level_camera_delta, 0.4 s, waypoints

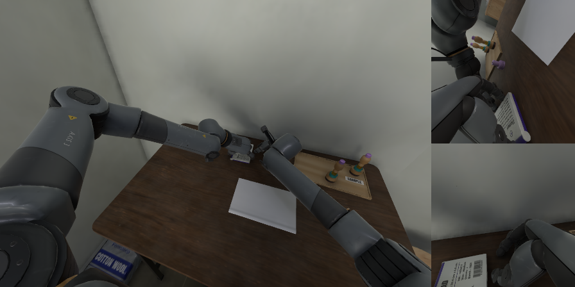R 195 539 575, -51 78 36, 68 12 72, 11, tips 17 28 124, 25 65 125, 6 44 75, -13 40 66. L 112 533 534, 18 86 47, -97 9 21, 53, tips 16 2 124, 27 -90 125, 6 -45 63, -14 -43 56. Base. Head 21 41. Camera 552, 0 66 75, 100 0 0

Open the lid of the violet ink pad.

R494500502500500500501t500500500i500499500m500500500r500500500 L500501501498500495484t503468500i498529497m500500501r500500501 B500500500 E501500
